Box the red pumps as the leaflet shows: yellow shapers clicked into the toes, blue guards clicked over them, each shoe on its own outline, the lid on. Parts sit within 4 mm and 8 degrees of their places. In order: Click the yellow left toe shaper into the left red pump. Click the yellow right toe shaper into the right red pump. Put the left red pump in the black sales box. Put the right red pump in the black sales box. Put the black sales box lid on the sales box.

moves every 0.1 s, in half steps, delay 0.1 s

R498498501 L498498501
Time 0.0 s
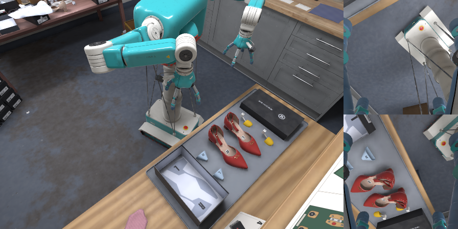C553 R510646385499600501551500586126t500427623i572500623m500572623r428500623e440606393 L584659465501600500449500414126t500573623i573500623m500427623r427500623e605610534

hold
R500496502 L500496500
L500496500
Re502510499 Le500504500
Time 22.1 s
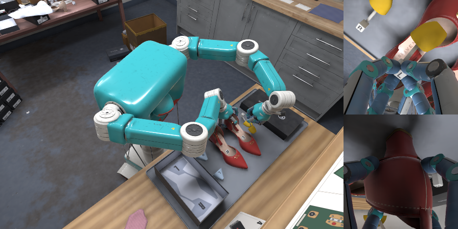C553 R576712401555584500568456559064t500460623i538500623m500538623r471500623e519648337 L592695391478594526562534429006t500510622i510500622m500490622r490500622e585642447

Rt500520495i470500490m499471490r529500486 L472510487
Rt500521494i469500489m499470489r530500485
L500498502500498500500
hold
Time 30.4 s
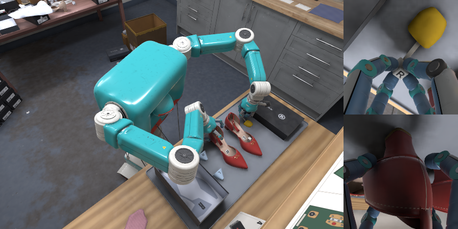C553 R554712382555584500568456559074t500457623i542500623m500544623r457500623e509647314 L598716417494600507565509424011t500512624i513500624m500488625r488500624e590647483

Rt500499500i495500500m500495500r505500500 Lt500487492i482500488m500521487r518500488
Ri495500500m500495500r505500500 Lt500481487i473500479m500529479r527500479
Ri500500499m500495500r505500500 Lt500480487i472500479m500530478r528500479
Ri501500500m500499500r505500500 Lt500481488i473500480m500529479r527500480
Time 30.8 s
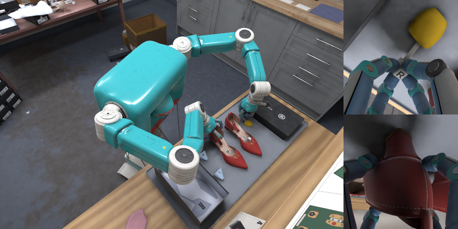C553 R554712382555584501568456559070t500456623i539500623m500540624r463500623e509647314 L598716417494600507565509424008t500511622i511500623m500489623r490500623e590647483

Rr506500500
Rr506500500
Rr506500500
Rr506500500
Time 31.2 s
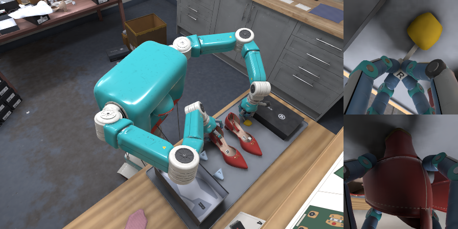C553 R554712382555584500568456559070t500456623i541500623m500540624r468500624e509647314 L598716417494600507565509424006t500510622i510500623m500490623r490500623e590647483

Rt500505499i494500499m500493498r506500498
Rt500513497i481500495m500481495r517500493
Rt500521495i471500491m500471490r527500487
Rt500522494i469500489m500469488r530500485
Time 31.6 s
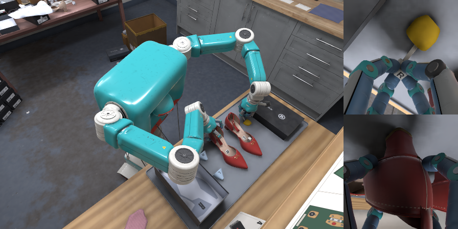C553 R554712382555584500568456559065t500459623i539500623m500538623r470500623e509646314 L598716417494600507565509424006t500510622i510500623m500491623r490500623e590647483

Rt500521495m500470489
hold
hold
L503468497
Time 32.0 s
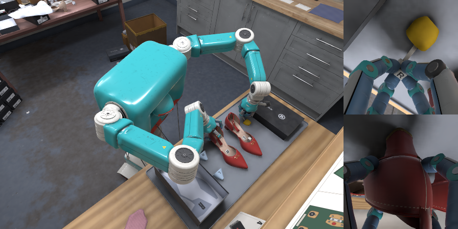C553 R554712382555584500568456559064t500459623i538500623m500537623r471500623e510646314 L598716417494600507565509424005t500510622i510500623m500491623r490500623e590647483

L507438489
L504428478502500500500
L496436466505500503500e498468458
L487446445508500508500
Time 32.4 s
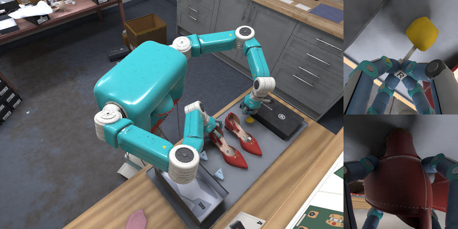C553 R554712382555584500568456559064t500459623i538500623m500537623r471500622e510646314 L599705414494599508565510424005t500509622i510500623m500491623r490500623e589641478

L478456426514500512500
L472462416515498512500
L466464415514498512500
L460472422512500509500
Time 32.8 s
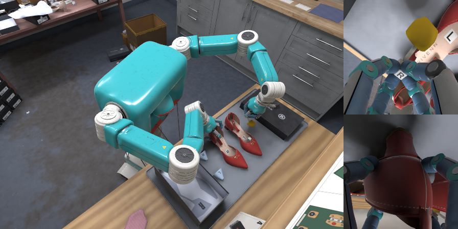C553 R554712382555584500568456559064t500459623i538500623m500537623r471500622e510646314 L594696398485597518564523427005t500509622i510500623m500491623r490500623e587639456

L454484430510500509500
L444496438507500506500
L435506446505500503500
L434510452503500503500t500483489m500526480r527500480
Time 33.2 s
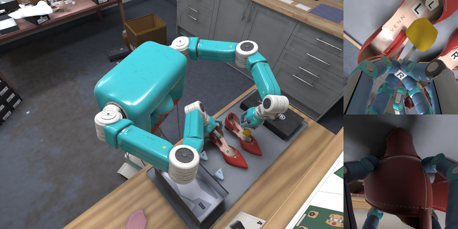C553 R554712382555584500568456559064t500459623i538500623m500537623r471500622e510646314 L583693383479595524562532428005t500509622i510500623m500491623r490500623e582640439

L434512452501500502500
L434512452501500502500
Rm499470489r528500487 L437510457503500503500
L459504473
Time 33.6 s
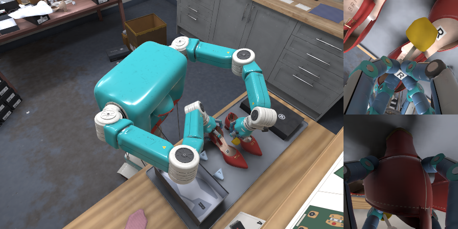C553 R554712382555584500568456559064t500459623i538500623m500537623r471500622e510646314 L569697372477594527561535429005t500510622i510500623m500491623r490500623e576642428

L485500492
hold
Rm499470488
Rm499470489
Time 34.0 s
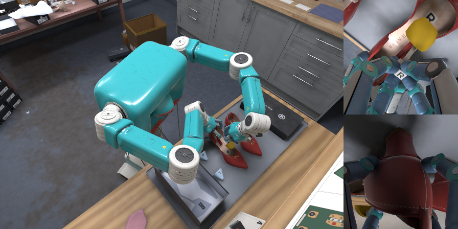C553 R554712382555584500568456559064t500459623i538500623m500537623r471500622e510646314 L566697369477593527561536429005t500510622i510500623m500491623r490500623e575643427

Rm499470489
Rm499470489
Rm499470489 L500498502
Rm498470489
Rm498470489
Rm498470489
Rm498470489
Rm498470489 L500508498502500500500
Rm498470489r528500488 L502530492506498501500
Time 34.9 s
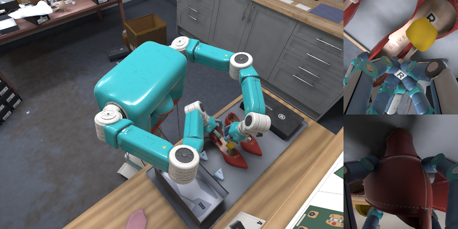C553 R554712382555584500568456559064t500459623i538500623m500537623r471500622e510646314 L566697370477593527561536429005t500510622i510500623m500491623r490500623e575643427

Rm498470489 L505542489508498502500
Rm498470489 L509540488506500501500
Rm498470489 L512534486499500498500i473501480m500526481r527501479
Rm498470489 L512530485488500489500
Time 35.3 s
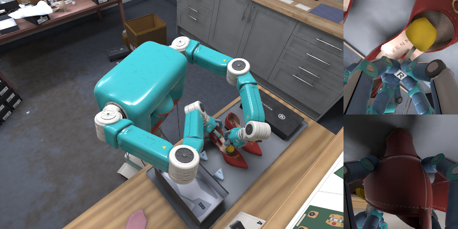C553 R554712382555584500568456559064t500459623i538500623m500537623r471500622e510646314 L568706367475592531561540431005t500510622i510500622m500491623r490500623e572649422

Rm498470489 L512524486482500483500
Rm498470489 L511518488476500479500
Rm498470489 L511516488474500479500
Rm498470488 L512514486474502479500
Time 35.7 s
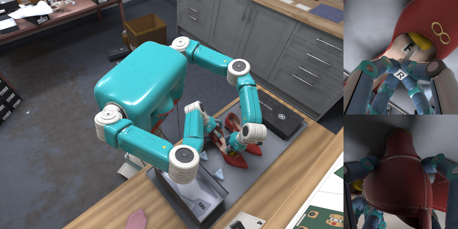C553 R554712382555584499568456559064t500459623i538500623m500537623r471500622e510646314 L571712364488598517565521427007t500510622i510500623m500490623r490500623e575648427

Rm498470488 L512512486476502479500
Rm498470488 L510508486480500482500
R497500503m498470488 L512502485486500488500
R495500505m498470488 L512500485493500494500
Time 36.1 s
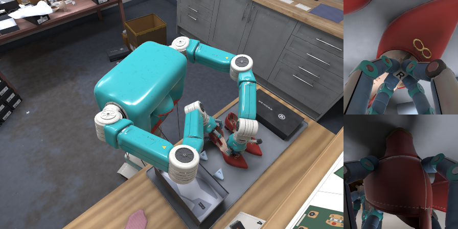C553 R554712382555584499568456559064t500459623i538500623m500537623r471500622e510646314 L574715360502600502566500425007t500510623i511500623m500490623r490500623e578647430

R492498508m498470488 L509498488
R488500514m498470488 L514496487
R485500519i472500490m497470488 L517496484496500499500
R482498520m497470488r529500487 L520498480t500482488i473500480m500530478r527500480
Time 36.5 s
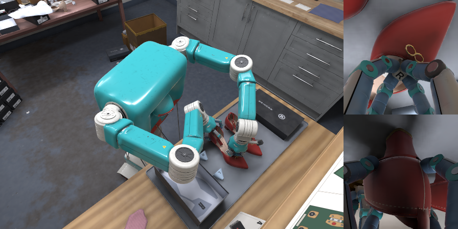C553 R554712382556583498568456559064t500459623i536500623m500537623r470500623e510647315 L575715358502600501566499425008t500509622i511500623m500488624r490500623e577648429

R482498522m500470489r530500486 L520498480
hold
R488502514 L508498492
R494502507 L502498500
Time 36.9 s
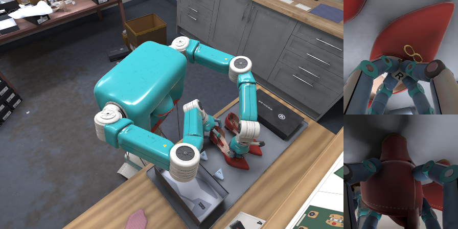C553 R553711383556583497569456558059t500463623i526500620m500535623r467500624e510647315 L576715357502600501566499425008t500509622i511500623m500488624r490500623e576648428

R500502502 L496498507
R502502499 L491496510
R503502497 L489496510m500528480
hold
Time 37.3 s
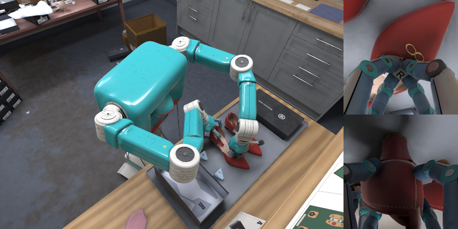C553 R553711383555584499568456559059t500463623i527500621m500536623r468500623e510646315 L576715359504600499566497425008t500511623i511500623m500490623r490500623e578647430

hold
R502502499 L495496503t500485491i479500486m500521487r521500486
R500498500 L498496501t500495497i492500496m500508496r508500496
Lt500501500i501500500m500499500r499500500
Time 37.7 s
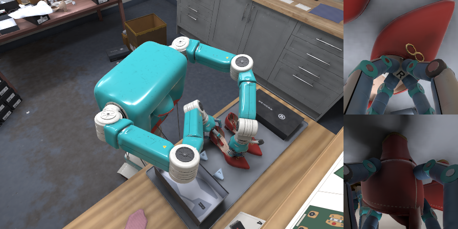C553 R553711382555584499568456559059t500463623i527500621m500536623r468500623e510646315 L576715358504600499566497425008t500511623i511500623m500489623r489500623e578648430

L498498501502500500500t500503500i502500500m500498500r498500500
L498498501t500503500i503500500m500497500r497500500
Lt500504500i503500499m500497499r496500499
Rm501471488r531500486 Lt500512500i511500500m500489500r489500500
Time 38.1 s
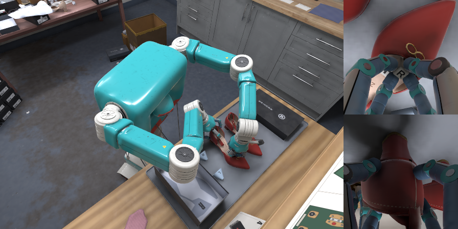C553 R553711382555584499568456559059t500463623i527500621m500536623r468500623e510646314 L576715359503600500566497425015t500515623i514500623m500487623r486500623e577648430

Rm501471488 Lt500512500i509500500
R498500501m502471488 Lt500507500
Rm502471488 Lt500501500m500496500
Rm502472488
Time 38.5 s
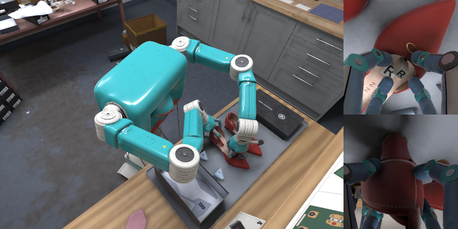C553 R553711382555584499568456559059t500463623i527500621m500536623r468500623e510646314 L576715359503600500566498425034t500525623i523500623m500477623r477500623e577648430

Rm502472489 L500492502
Rm502472489 L500468502
R499498504m502471489 L501442502498500500500t500504500i505500500m500495500r495500500
R497498518m502471489 L512426511490506498500t500512500i513500500m500487500r487500500
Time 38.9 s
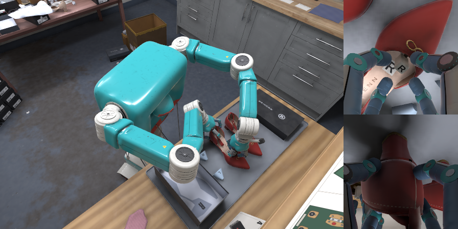C553 R553711382555584499568456559059t500463623i527500621m500536623r468500623e510646315 L576709359504600499566497425035t500524623i524500623m500476623r476500623e578644431

R493498533m502472489 L523422522485510496500t500520500i521500500m500479500r480500500
R491498543m503472489 L528420528480512497500t500523500i524500500m500476500r477500500
R491498543m503472489r531500487 L526422527480512497500
R491498541m503472489e515502531 L527422525481512495500
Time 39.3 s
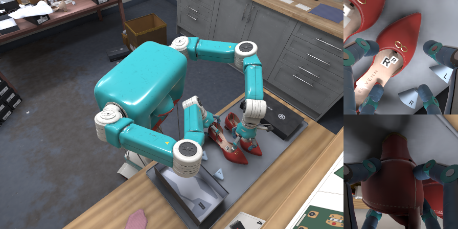C553 R551711390555583499568456559059t500463623i527500621m500535623r468500623e513647321 L582692364506599485559485421081t500548623i547500624m500453624r454500624e583636444

R492498539m503472489e513500530 L525426525481510495500
R494498525m503472489 L514454518488506499500r498500500
R498500510m503472489 L505484505
Rm503472489
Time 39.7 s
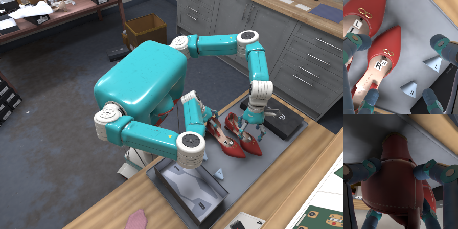C553 R550711396555583499567456559059t500463623i527500621m500535623r468500623e516647326 L585683367506597476555476420088t500551623i551500623m500449623r450500623e585632452

Rm503472488 L498498500
R500498502500500500500m503472488
Rm504472488
Rm504472489
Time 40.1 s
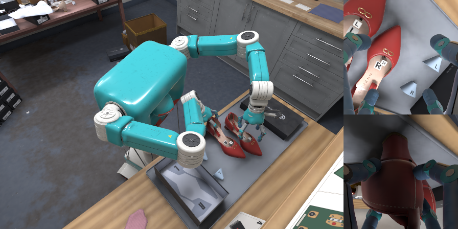C553 R550711396556583498567456560059t500463623i527500620m500535623r468500623e516647327 L585683367506597476555477420088t500551623i551500623m500449623r450500623e585632452

Rm504472489
Rt500515496i484500494m502475491r527500490
Rt500506499i493500498m502489498r512500497
Rt500499500i501500500m500501500r499500500
Rt500498500i502500500m500502500r498500500
Rt500497500i503500500m500503500r497500500
Rt500496500i504500500m500503500r496500500
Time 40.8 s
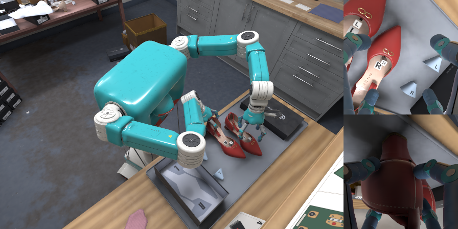C553 R550711396555583499567456559064t500461623i529500621m500538624r466500623e516647327 L585683367506597476555477420088t500551623i551500623m500449623r450500623e585632452

Rt500490500i515500501m500510499r486500499
Rt500489500i519500502m500512499r484500499
Rt500493500i517500502m500510500r487500500
Ri511500501
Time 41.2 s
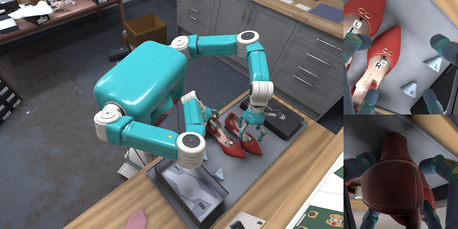C553 R550711396555583499567456559083t500451623i543500622m500547623r454500623e516647326 L585683367506597476555477420088t500551623i551500623m500449623r450500623e585632452

Rr497500500
hold
R498496500 L499498504
R488484499502500500500 L505494538494504499500
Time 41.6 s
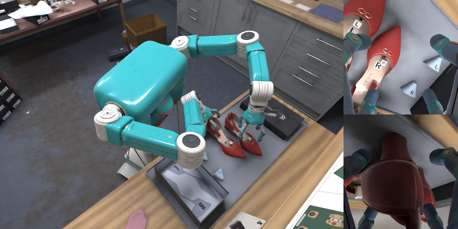C553 R550711396555583499567456559087t500450623i550500623m500550623r450500623e516647326 L585683367506597476555477420088t500551623i551500623m500449623r450500623e585632452

R478468498 L512492582488508497500
R472458503502500500500 L516490607486508497500
R472456503 L514490613486508497500
R471456499 L513490609486508497500
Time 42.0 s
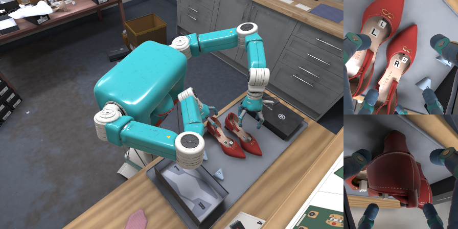C553 R545703395555584501568455558087t500450623i550500623m500550623r449500623e514642324 L588681387507594467549467419088t500551623i551500623m500449623r450500623e588632478

R471456499t500498500i502500500m500502500r498500500 L516490607486508498500
R476452498503500505500t500490500i511500500m500510500r490500500 L515490609486510498500
R483448496508502510500t500481500i519500500m500518500r482500500 L515492609486510497500e451496626
R487442493512502518500t500481501i520500500m500520500r480500500 L516492607486508497500
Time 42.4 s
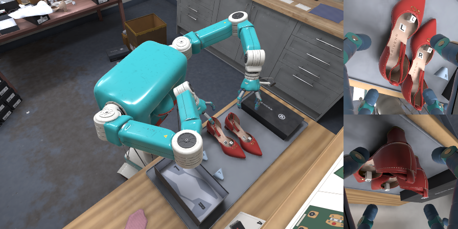C553 R540693395551586503570456557104t500441623i559500624m500559624r441500624e512637321 L592680411507590456543457420088t500551623i551500623m500449623r450500623e580633506

R493436488515502522500t500487500m500514499 L516490607486508498500
R497432487516502525500t500494500 L515490609486508498500
R497432487518502525500 L515490609486508497500
R495432486518504525500 L515492609488510497500
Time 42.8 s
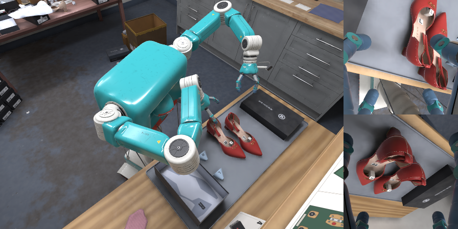C553 R539679392535593513578463550126t500427623i573500623m500572623r427500623e507633314 L595678435506584446537448423088t500551623i551500623m500449623r450500623e562631529

R495434486518504525500 L516490607486510497500
R497434487518502525500 L518490608486510497500
R497434487518502525500e487490486 L518492608486510497500
R497434487518504525500e490488491 L516492607486510498500
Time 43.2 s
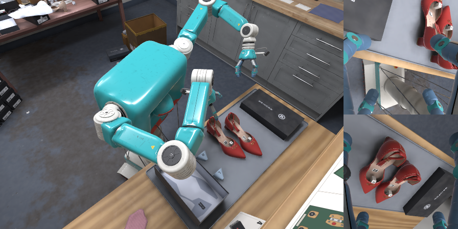C553 R538665390517595526586473544126t500427623i573500623m500573623r427500623e504631310 L599677458504578437531439427088t500551623i551500623m500449623r450500623e543627540

R497434487518504525500e493492494 L516492607486508498500e449500522
R498454491512502518500 L516490607486508497500
L515492603486510497500
R498496501 L511494571490508498500
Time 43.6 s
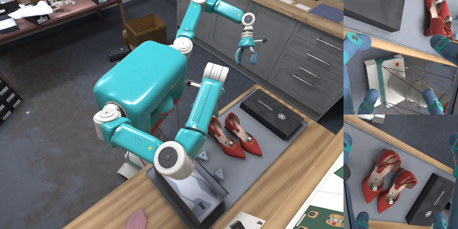C553 R538656388506594534590480540126t500427623i573500623m500573623r427500623e503630309 L602675482501571429525431432088t500551623i551500623m500449623r450500623e534627544

L503496528
hold
hold
hold
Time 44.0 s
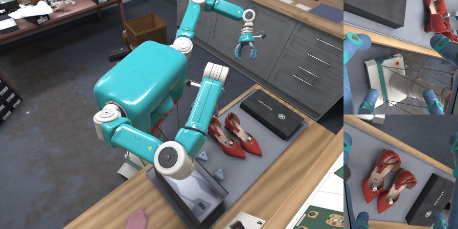C553 R538656388506594534590480540126t500427623i573500623m500573623r427500623e503630309 L602675485500569428524430433088t500551623i551500623m500449623r450500623e533627544

hold
R500498500
R500500500
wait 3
B498500497
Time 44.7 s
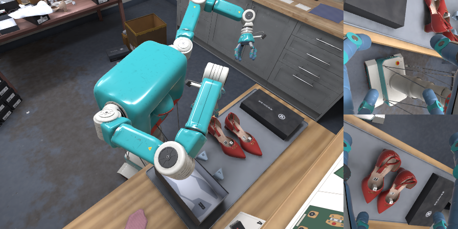C553 R538656388506594534590480540126t500427623i573500623m500573623r427500623e503630309 L602675485500569428524430433088t500551623i551500623m500449623r450500623e533627544

L500498502 B489500486
B476501468
L493494502 B464501450
B456501439
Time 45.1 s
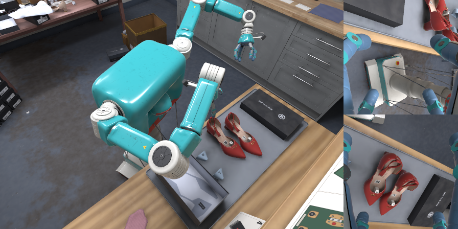C553 R530656389507594533592480535126t500427623i573500623m500573623r427500623e488630313 L600675482497569428520430431088t500551623i551500623m500449623r450500623e534627545

B453500431
R503500497 L501500496 B453500426
B460498430
B470497441
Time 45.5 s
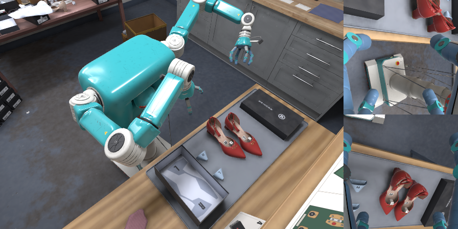C553 R509656392513594532596480521126t500427623i573500623m500573623r427500623e457630322 L591675474486569429510430429088t500551623i551500623m500449623r450500623e536627545

L504500499 B483496454
B495496466
B502496470
R502498500 B505496463
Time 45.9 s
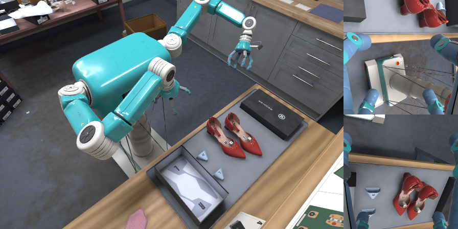C553 R500656389516594530597480512126t500427623i573500623m500573623r427500623e443630324 L591675463479569431503430429088t500551623i551500623m500449623r450500623e544627538

B508495453
B510494446
B511493441
B512491442
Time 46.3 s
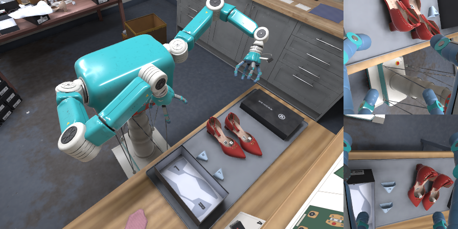C553 R495656378520594527598480495126t500427623i573500623m500573623r427500623e426630323 L596675435468569435491430429088t500551623i551500623m500449623r450500623e563627515

B511489449
B510487460
B508486470
B505484486
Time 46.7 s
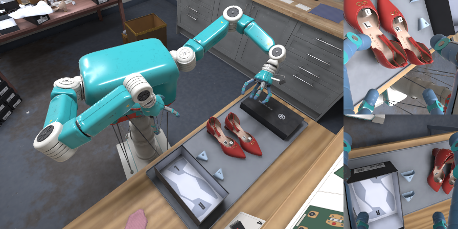C553 R487656367525594524596480479126t500427623i573500623m500573623r427500623e412630324 L597675406457569442479430432088t500551623i551500623m500449623r450500623e577627493

R501496504 L500496506
hold
L499498504
R499500498 L499500498
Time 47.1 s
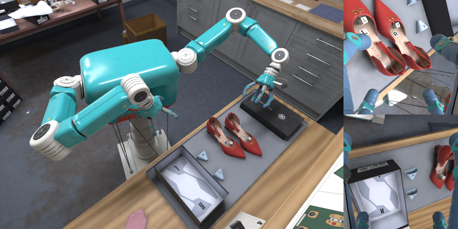C553 R487656367525594523596480478126t500427623i573500623m500573623r427500623e412630325 L597675406457569442478430432088t500551623i551500623m500449623r450500623e577627494

L498498500
hold
hold
hold
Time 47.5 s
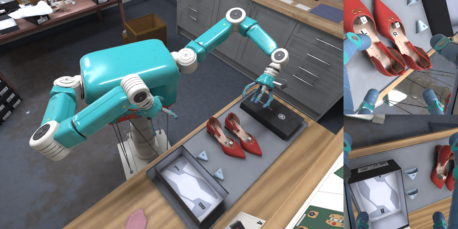C553 R487656366525594523595480478126t500427623i573500623m500573623r427500623e412630325 L597675405457569442478430432088t500551623i551500623m500449623r450500623e577627494

hold
hold
L502512500487516501500 B500500500
L506526501474534504500
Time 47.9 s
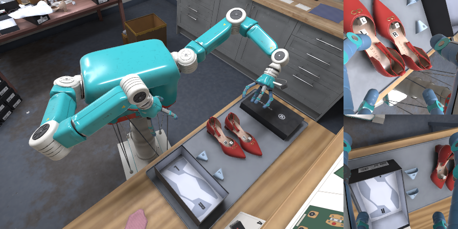C553 R487656366525594523595480478126t500427623i573500623m500573623r427500623e411630325 L597675405456569442477429433088t500551623i551500623m500449623r450500623e578628493

L505530503470540505500
R502498500 L508530500470538505500
L506532500470540503500
L505532503470540503500
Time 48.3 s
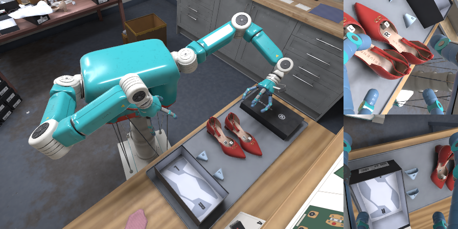C553 R487656366525594523595480477126t500427623i573500623m500573623r427500623e411630325 L598682405437554445463416460088t500551623i551500623m500449623r450500623e585631483

L506534501468542504500
L506536500466544504500
L504540499468544504500
L502540499470540503500
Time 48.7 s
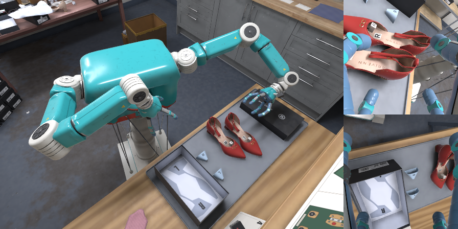C553 R487656366525594523595480477126t500427623i573500623m500573623r427500623e412630325 L599690405420541456458410494088t500551623i551500623m500449623r450500623e592637468

L499540498475534502500
L495538495481526503500
L491536494487518501500
L489536495494510500500
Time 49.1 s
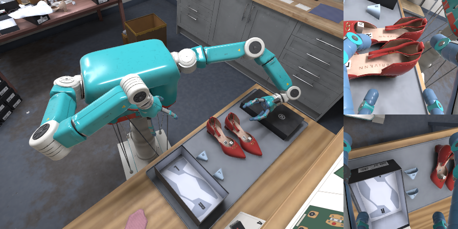C553 R487656366525594523595480478126t500427623i573500623m500573623r427500623e412630325 L598699404410532470461410519088t500551623i551500623m500449623r450500623e595645456

L485544496
R498498501 L483550496
L488532499
L494510500e500500492
